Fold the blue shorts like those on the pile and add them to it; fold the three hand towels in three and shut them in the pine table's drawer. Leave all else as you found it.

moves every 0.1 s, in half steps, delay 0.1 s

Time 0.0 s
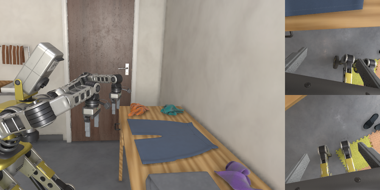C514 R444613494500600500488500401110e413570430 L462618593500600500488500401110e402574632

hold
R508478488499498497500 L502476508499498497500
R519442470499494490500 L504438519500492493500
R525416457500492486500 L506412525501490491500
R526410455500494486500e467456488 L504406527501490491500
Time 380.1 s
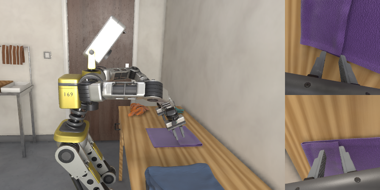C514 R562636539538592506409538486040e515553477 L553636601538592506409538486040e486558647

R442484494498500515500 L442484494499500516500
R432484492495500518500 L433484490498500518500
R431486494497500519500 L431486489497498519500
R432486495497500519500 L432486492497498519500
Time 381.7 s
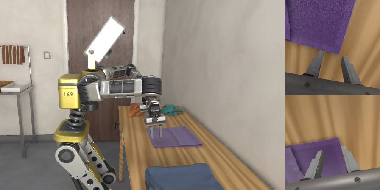C514 R528636535512599502402513485040e512549470 L518635596512599503402513485040e479556654

R500544500 L498546499
R500556500499502502500 L497556501499502502500
R497550501 L497550501
R497530501 L497530501
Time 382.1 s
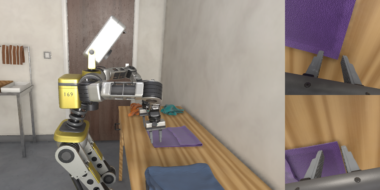C514 R527646535512599502402512486040e514555472 L518646596512599502402512485040e481561653

R500510500 L498510499498500499500
hold
R500500500 L500500500
hold
R500502500 L500502500
R500504500 L500506500
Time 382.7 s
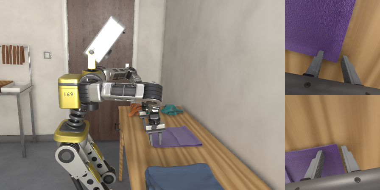C514 R527647535512599502402512485040e514556473 L518647596512599501402512485040e481562653

R500506500 L502506501
R500506500 L502506501
R500504500 L500506500
R500504500 L500506500
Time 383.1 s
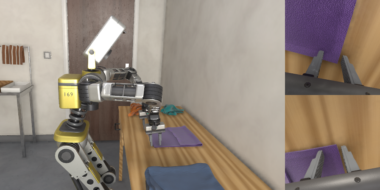C514 R527648535512599502402512485040e514556473 L518649596512599501402512485040e481563653

R500506500 L501506498
R500506500 L501506498
R502506501 L500506500
R502504501 L502506501
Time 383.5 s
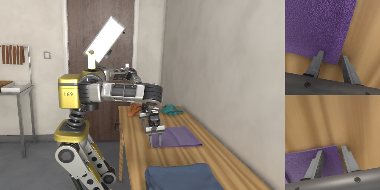C514 R527649535512599502402512486040e514557473 L518650596512599501402512485040e481563653

R502504501
R501506498
hold
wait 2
R501504498498500499480 L502506501500500500480
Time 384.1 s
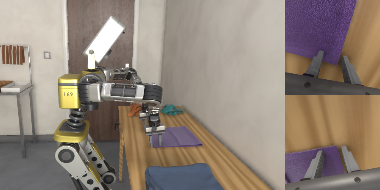C514 R527650535511599502402512485040e514557473 L518650596512599501402512485040e481563652

hold
L502504501
R502502501 L500502500501500498497
L500504500
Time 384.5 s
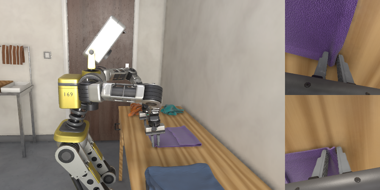C514 R527650535512599501402512485020e514557473 L518650596512599502402512486018e481564652

hold
R502504501500500500490 L500506500499500502491
R502504501500500500490 L500506500499500502491
R502504501500500500494 L499506502500500500495
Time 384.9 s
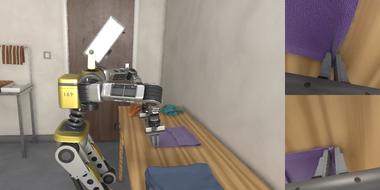C514 R528650535512599501402512485009e514558474 L518650596512599502402512486008e481564652

R500504500502500501495
hold
hold
hold
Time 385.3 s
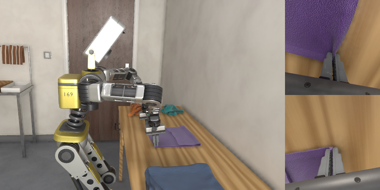C514 R528650535512599502402512485004e514558473 L518650596513599502402513486004e481564652

R498504499500500500490
hold
hold
R509492501499500502500 L508492503
